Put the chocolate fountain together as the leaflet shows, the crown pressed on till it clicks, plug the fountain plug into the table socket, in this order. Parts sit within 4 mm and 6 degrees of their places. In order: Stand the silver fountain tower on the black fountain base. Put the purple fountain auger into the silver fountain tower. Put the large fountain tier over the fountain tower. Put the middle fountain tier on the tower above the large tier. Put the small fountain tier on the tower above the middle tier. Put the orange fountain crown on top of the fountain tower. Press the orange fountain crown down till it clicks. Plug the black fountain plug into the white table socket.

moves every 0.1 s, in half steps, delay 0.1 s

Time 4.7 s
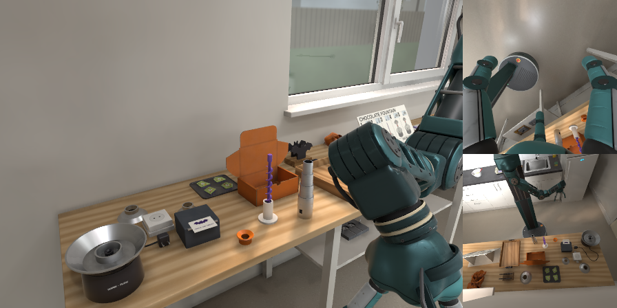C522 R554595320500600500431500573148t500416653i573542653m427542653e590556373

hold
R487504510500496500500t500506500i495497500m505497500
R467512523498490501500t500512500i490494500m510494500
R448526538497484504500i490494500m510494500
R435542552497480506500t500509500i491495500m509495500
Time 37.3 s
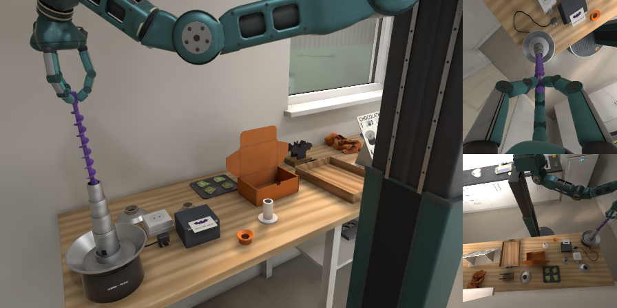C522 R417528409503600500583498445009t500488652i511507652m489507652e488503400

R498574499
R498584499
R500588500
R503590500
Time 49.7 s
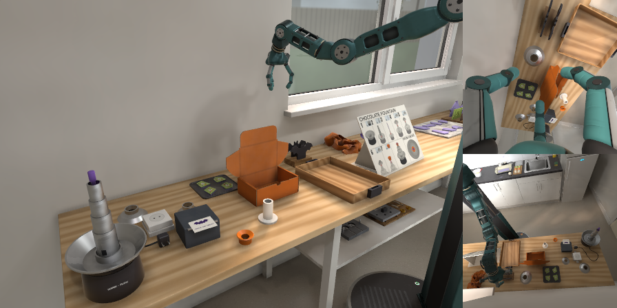C522 R552553593503600498535498406080t500452652i542524653m458524652e608516541

hold
R500502500
R500510500e500512500
R500524500e500524500
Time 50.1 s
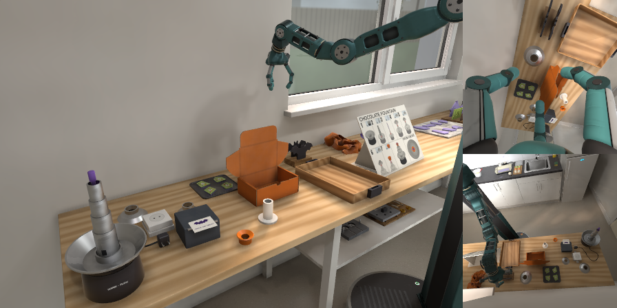C522 R552553593503600498535498406080t500452652i542524653m458524652e608516541

R500536500e500536500
R500544500e500542500
R500552500e502548498
R500550500e502546498
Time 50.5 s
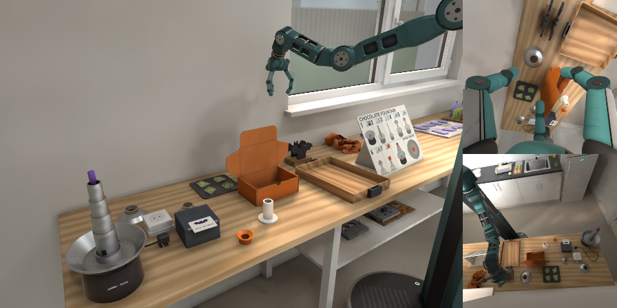C522 R553560593503600498535497406080t500452652i542524653m458524652e608523541

R500542500e500542500
R500540500e500542500
R500542500e500542500
R500540500e500540500
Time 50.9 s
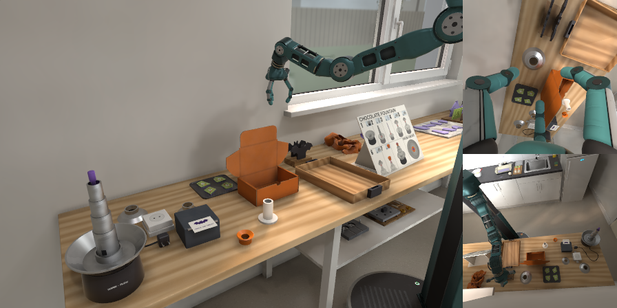C522 R553569593503600498535498406080t500452652i542524653m458524652e608533541

R500540500e500540500
R500538500e500540500
R500538500e500540500
R500540500e500540500
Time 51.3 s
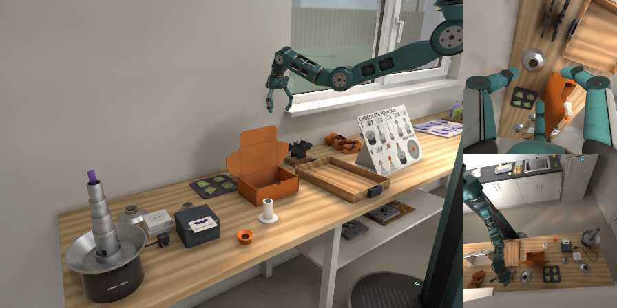C522 R553579593503600498535497406080t500452652i542524653m458524652e608542541

R500542500e500540500
R500538498e500540500
R500538498e500540500
R500538500e500538500
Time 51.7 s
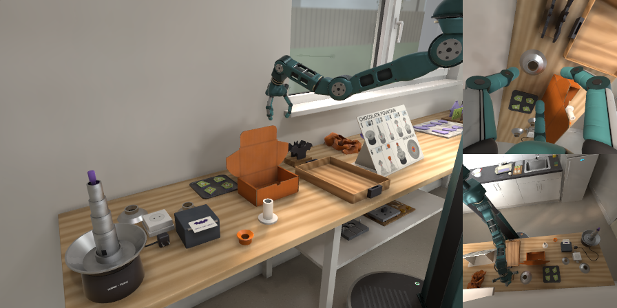C522 R553587593503600498535497406080t500452652i542524653m458524652e608550541

R500536500e500538500
R500530500e498536502
R500520500e498526502
hold
